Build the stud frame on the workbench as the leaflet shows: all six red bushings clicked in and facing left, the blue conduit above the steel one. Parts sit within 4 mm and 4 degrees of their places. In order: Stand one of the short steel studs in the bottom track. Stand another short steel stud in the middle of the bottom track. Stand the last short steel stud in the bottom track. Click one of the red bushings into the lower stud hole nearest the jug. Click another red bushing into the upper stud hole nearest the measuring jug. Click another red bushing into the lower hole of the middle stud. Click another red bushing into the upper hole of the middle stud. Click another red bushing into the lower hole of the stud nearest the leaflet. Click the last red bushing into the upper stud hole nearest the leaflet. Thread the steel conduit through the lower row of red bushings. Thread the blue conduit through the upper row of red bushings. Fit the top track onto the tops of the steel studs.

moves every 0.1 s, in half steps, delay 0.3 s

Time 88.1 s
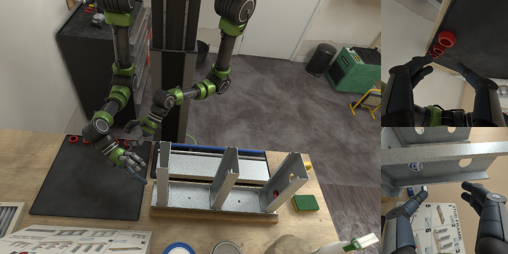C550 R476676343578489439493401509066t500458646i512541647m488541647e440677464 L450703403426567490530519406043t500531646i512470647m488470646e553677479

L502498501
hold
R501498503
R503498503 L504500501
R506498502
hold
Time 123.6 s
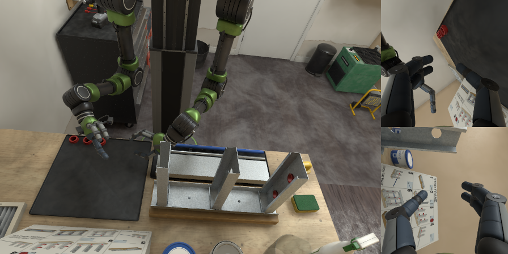C550 R439657356556482419504403524066t500457646i512541647m488541647e444677480 L456695388409540515521572434044t500531645i512470647m488470647e545676465

L346532577427528472500
L366536574423526473500
L407526554440520479500
L448514535
L480504514484504497500
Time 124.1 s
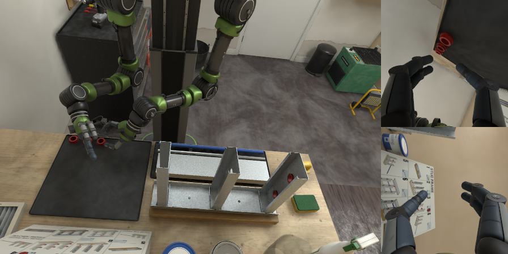C550 R435656356553480417504404526066t500457646i512541647m488541647e444677480 L425701401422562509516533407044t500531645i512470647m488470647e533675464

hold
hold
hold
hold
hold
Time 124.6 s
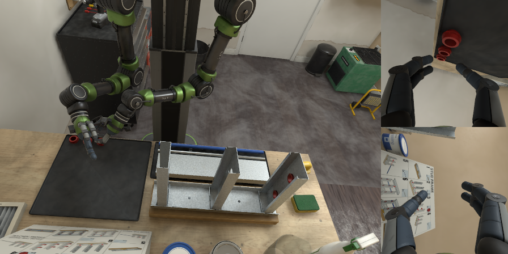C550 R435656356553480417504404526066t500457646i512541647m488541647e444677480 L418704405426567503512517402044t500531645i512470647m488470647e531674465

R503498503 L504498501
R506498502 L506498502
hold
hold
R503498503
hold
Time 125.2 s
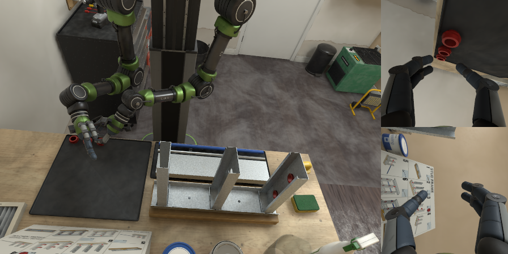C550 R435656356553480417504404526066t500457646i512541647m488541647e444677480 L418704405426567503512517402044t500531645i512470647m488470647e531674465

hold
L504530501
L504556501
L504570501
L504560501
L504538501
hold
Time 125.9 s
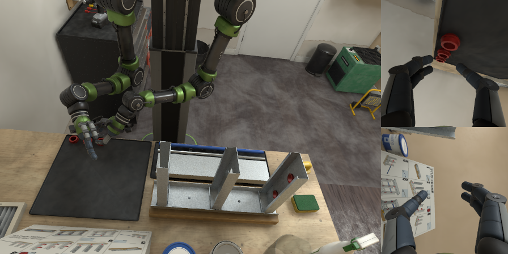C550 R436656356553480417504404526066t500457646i512541647m488541647e444677480 L418709405426567503512518402044t500531645i512470647m488470647e531674465

L502506501
Lt500496500i500504500m500504500
Lt500495500i500505500m500505500
Lt500495500i500505500m500505500
Lt500495500i500505500m500505500
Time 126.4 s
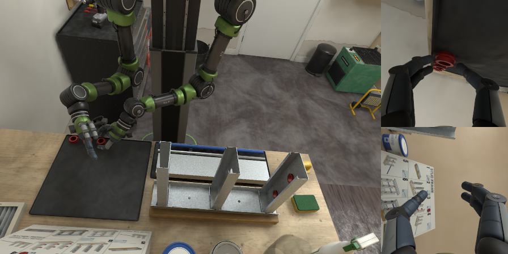C550 R436656356553480417504404526066t500457646i512541647m488541647e444677480 L419715405426567503512518402044t500531645i512470647m488470647e532674465

Lt500495500i500505500m500505500
Lt500488497i500509498m500509498
Lt500476489i500519493m500518493
Lt500480492i500517494m500514495
L501496503t500488496i500517495m500506498
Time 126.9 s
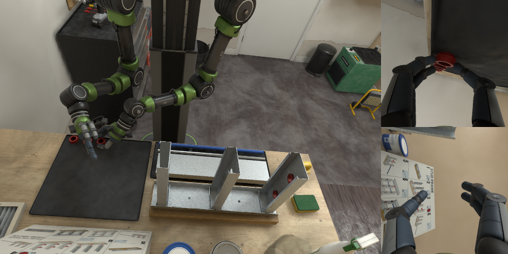C550 R436656356553480417504404526066t500457646i512541647m488541647e444677480 L419715404426567503512517402030t500524646i512476647m488478646e532674465

L501478503t500494499m500498502
L501460503t500496500i500519495m500495503
L501444503t500497500i500516496m500495502
L501440503t500497499i500511497m500496501
L501454503t500497499i500508498m500495501
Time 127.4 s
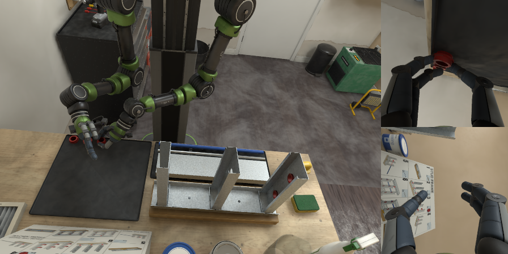C550 R436656356553480417504404526066t500457646i512541647m488541647e444677480 L419714404426567503512518402020t500519644i512474647m488490643e532674465

Lt500498499i500507498m500495501
hold
Lt500496499i500508498m500499501
Lt500493499i500509498m500502500
Lt500491497i500511497m500504499
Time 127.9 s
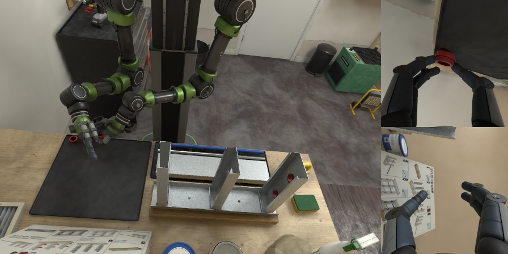C550 R436656356553480417504404526066t500457646i512541647m488541647e444677480 L418705405426567503512517402026t500523645i512476647m488483645e531674465

L509494499504498501500t500492498i500510497m500503499
L543474479523492508500t500493498
L584454455545484516500t500495499i500510498m500499501
L624442436558478521500t500496499m500498501
R512498502500498500500 L647440427560476523500i500509498
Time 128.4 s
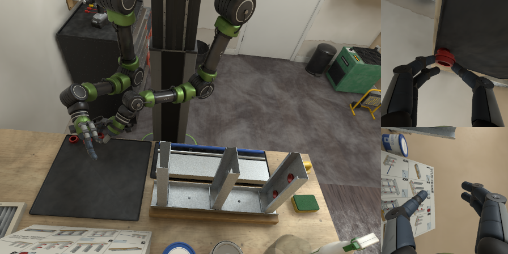C550 R436656356553480417504404526066t500457646i512541647m488541647e444677480 L419705404426567503513518403024t500521645i512476647m488485645e532674465

R554494509506486502500 L661446429554476521500t500496499i500508498
R600490516512472502500 L664448433550474522500
R640488524516462503500 L668452438543474522500
R658488528517456506500 L671454444540472525500
R663488532519454507500 L675456449536470525500t500495499i500509498
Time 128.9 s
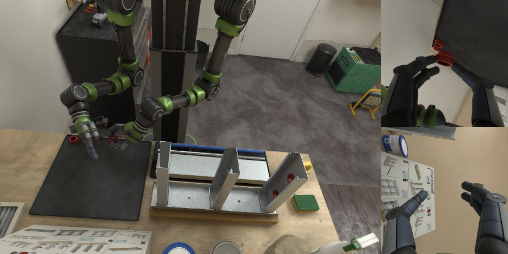C550 R439656356555481419504403525066t500457646i512541647m488541647e444677480 L443695392416553513521553418025t500522645i512476647m488484645e541676464

R665486533519454507500 L675456454533468527500
R665488531519454507500 L676458458531466526500i500508498
R667488527517456506500 L677458461529464527500t500496499
R666494516517462506500 L678460465529462527500i500507498m500499500
R669496502518468504500 L679462468527460526500t500497499i500506498m500498500
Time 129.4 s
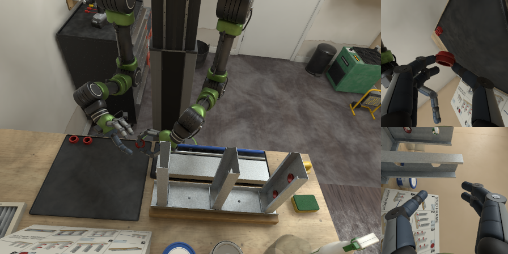C550 R470654362577492436501401514066t500457646i512541647m488541647e441677476 L476686381407535507524576440025t500522645i512476647m488483645e549677468

R667504483519480500500 L678462470526460528500
R664510467520492498500 L679462472524458528500i500507498
R657518447517510493500 L678462471524456530500t500493498i500509497m500502499
R648524429517522489500 L678460470523454531500t500489497i500512497m500505499
R638526415512532485500 L675460462523452531500t500487496i500514496m500507498
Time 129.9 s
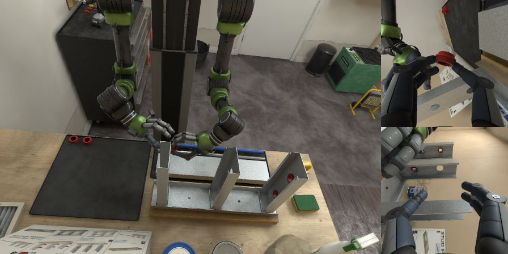C550 R502654363589501454502400502066t500457646i512541647m488541647e443677463 L511677374403518487522590461027t500523645i512477647m488482646e553677470

R626524409510534484500 L670458452522452533500t500487496
R605516418507526487500 L659456433523450536500t500491497i500512496m500502499
R583508432 L645454413524450540500t500495498i500510497m500498501
R566502445501508496500 L613452389528450546500t500498500i500508498m500495502
R555498452 L578452375529452550500t500499500m500495502
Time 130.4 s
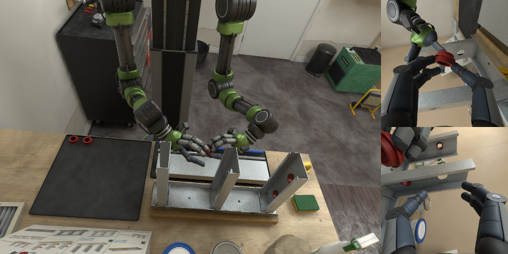C550 R530658348581499442494400493066t500457646i512541647m488541647e452674451 L545669366409502459511598481022t500521645i512476647m488488644e558676465

R537496466 L529460383523464542500i500507498m500496501
R519496481 L490470407514478526500m500497501
L476482443506490513500t500498500i500505499
L478490473t500496499i500507498
Lt500496499i500506499
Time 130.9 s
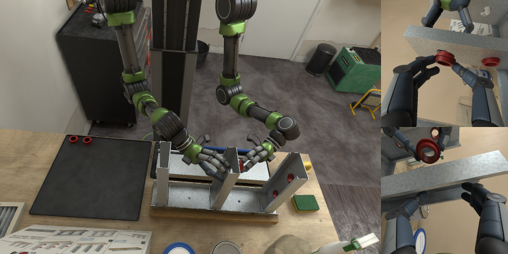C550 R543659338578498438491401492066t500457646i512541647m488541647e458670443 L564661343427487433484599498026t500523646i512476647m488483646e565673453

L494498500500498500500t500497499i500505499
hold
hold
Li500506499
hold
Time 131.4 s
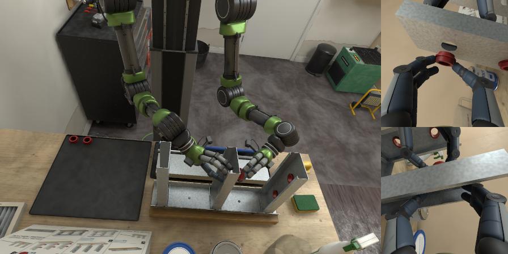C550 R543659337578498438491401492066t500457646i512541647m488541647e459670443 L561659338430486430481598499027t500523646i512476647m488482646e565673451

R495498502
R493498502 L495496502
hold
hold
L495498502
hold
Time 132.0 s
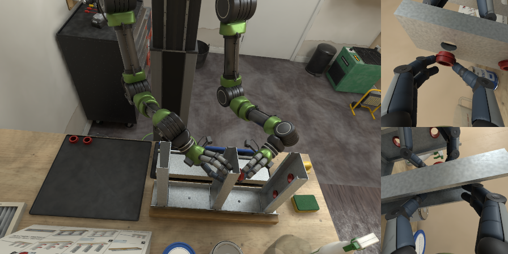C550 R543659337578498437491401492066t500457646i512541647m488541647e458670443 L561659338430486430481598499027t500523646i512477647m488482646e565673451

hold
hold
R499498502 L488498504501496498500
R501500503 L479498505501494496500
R503500503500498500500 L473498505
R503498503 L475496506501496498500
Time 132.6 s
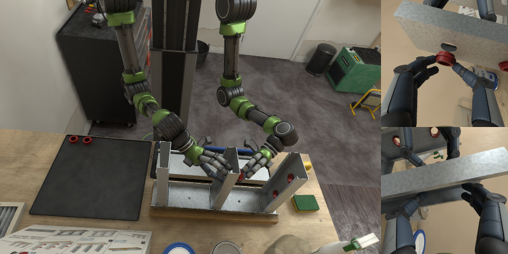C550 R543659337578498437491401492066t500457646i512541647m488541647e458670443 L560659338430486430481598499027t500523646i512477647m488482646e565673452

L480498503
R502498501 L482498502
L487498502
L489498502
L490498503
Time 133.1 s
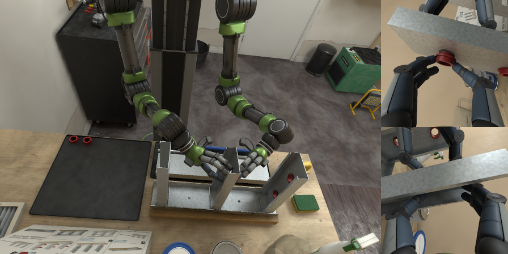C550 R544659337579498438491401492066t500457646i512541647m488541647e459670442 L556659338432487428482598499027t500523646i512477647m488482646e562674454

hold
hold
hold
hold
Rt500501499
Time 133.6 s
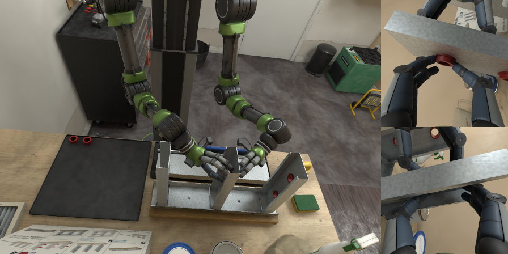C550 R544659337579498438491401492066t500457646i512541647m488541647e459670442 L555659338432487428482598499027t500523646i512477647m488482646e562674454

hold
R499498504
hold
R499498504t500499500
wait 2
Lt500498500i500503500
Lt500501500i500501500
Rt500500501 Lt500502500i500499500m500498500
Lt500503500i500497500m500497500
Lt500504500i500496500m500495500
Rt500499500 Lt500504500i500496500
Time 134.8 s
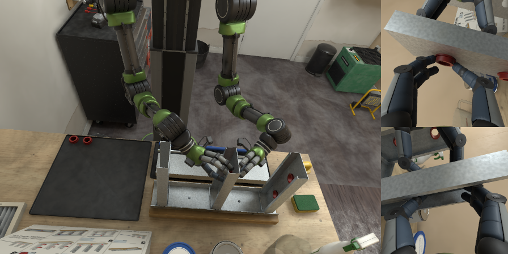C550 R544659337579498438491401492065t500458645i512541647m488541647e459670442 L555659338432487428482598499028t500524646i512476647m488482646e562674454

Lt500505500i500498500m500497500
hold
Lt500504500
hold
L501498503
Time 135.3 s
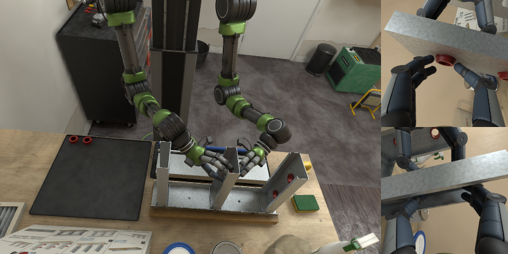C550 R544659337579498438491401492065t500458646i512541647m488541647e459670442 L555659338432487428482598499037t500529645i512472647m488476646e562674454

L508498503
L516498502501500503500
L521498501504502506500t500499500m500498500
L521498501509502510500t500492500i500510499m500504500
L515498501511504510500t500488500i500512499
L506498502512504513500t500488500i500507499
L499498502514504514500t500495500i500506499m500504500
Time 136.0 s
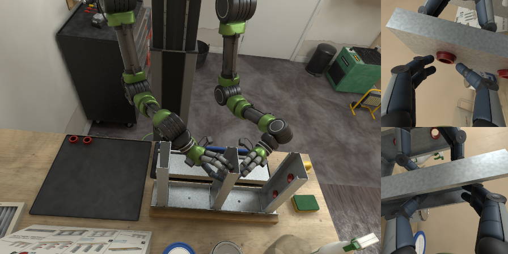C550 R544659337579498438491401492066t500458646i512541647m488541647e459670442 L557659338432487428481598500039t500530645i512472647m488476646e563673453

L495498502512504513500t500496500i500503500m500504500
L495498502t500496499i500503500m500502500
Lt500485494i500511496m500510497
L495498502t500496498i500503499m500503499
Lt500503502i500498501m500500501
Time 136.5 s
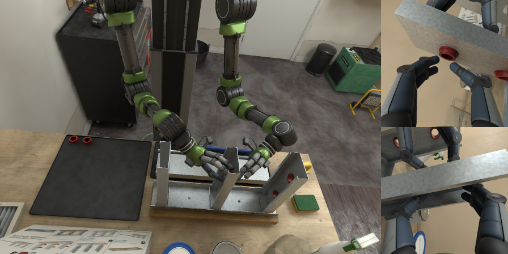C550 R544659337579498438491401492066t500458646i512541647m488541647e459670442 L558659338431487429473596509018t500518645i512483646m488482646e565673451

Lt500506503i500497502m500499502
Lt500498500i500502500m500502500
R499498502 Lt500501500i500500501m500501500
R503498503 L492498504
R508498503 L486498504
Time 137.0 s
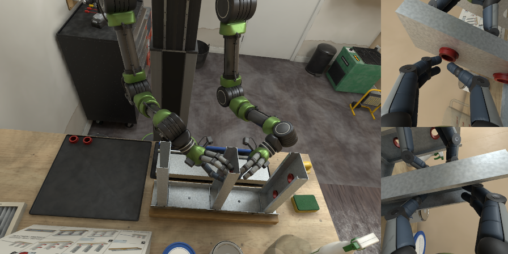C550 R544659337579498438491401492066t500458646i512541647m488541647e459670442 L558659338431487429472595511011t500514645i512486646m488486646e565673451

R510498501 L480498503t500501501
R515498501 L476498502
R518496502 L473498503
R520496503 L473496503t500503502i500501500
R522496504 L473496503
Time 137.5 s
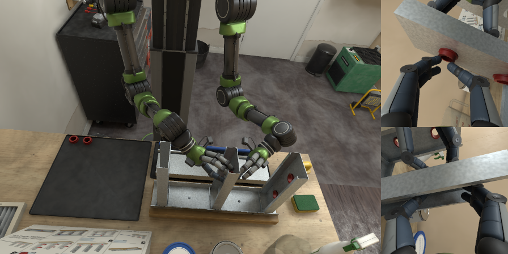C550 R544659337578499438492401492065t500458645i512541646m488541647e459670442 L557659338432487428471595510010t500513644i512485647m488486646e564673452

R520496503 Lt500505502i500502499
R514496503 L484494503i500503499
R505496504i500498501 L493494502t500507502
R497496503t500497501 L502494501t500507503i500504500
R493496502i500498501 L509496499t500508503i500504500
R489496502 L517496500i500502500
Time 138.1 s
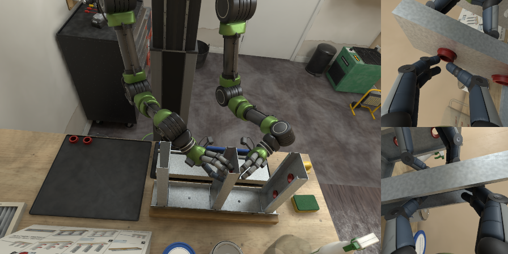C550 R544659337578499438492401492065t500459645i512542646m488541647e459670442 L557660338432487428471595510010t500512644i512484646m488486646e564673452

R487498502 L521498501i500499500
Rt500501500i500501500 L518498502t500499499i500499500
Lt500496498
hold
L499498502
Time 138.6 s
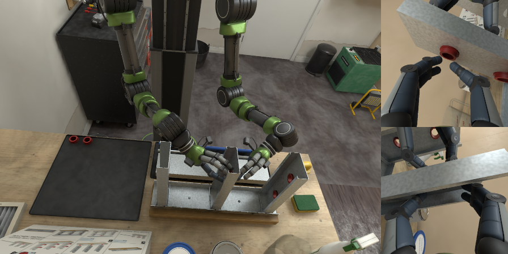C550 R543659337579498438491401492067t500457646i512540647m488541647e458670442 L560659338431487429472595511016t500519647i512487646m488486646e565672450

Lt500499500
hold
hold
hold
hold
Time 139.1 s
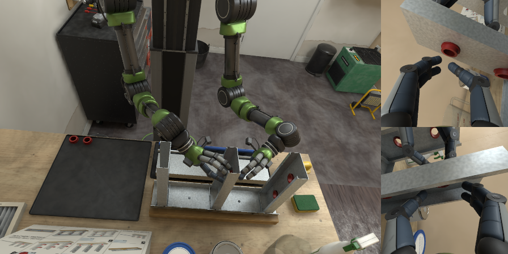C550 R543659337579498438491401492066t500458646i512541647m488541647e458670442 L561659338431487429472595511012t500515645i512486646m488486646e566672450

hold
R467498527 L518502528499502497500t500503500i500496500m500496500
R437498552500498500500 L531510557496506494500t500512500i500487500m500488500
R404492579496492505500 L513522596483520481500t500515500i500484500m500484500
R386482595492482510500 L474532620471534468500
R371468601489474513500 L423538621465548462500
R361456599486470516500 L385542610462554463500
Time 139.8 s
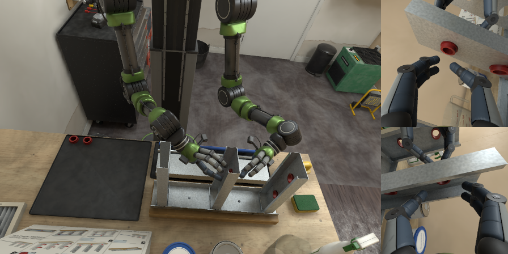C550 R536659343579499439492401492066t500458646i512541647m488541647e454673448 L564661344428488431475596509030t500525646i512477646m488477646e566673454

R350450587482476515500 L357542587465556466500
R342452574479484512500 L342542569466554471500
R334458556476498507500 L333538553469552472500
R327464539474510501500 L328536543469552474500
R324470523473524499500 L325532534471550475500
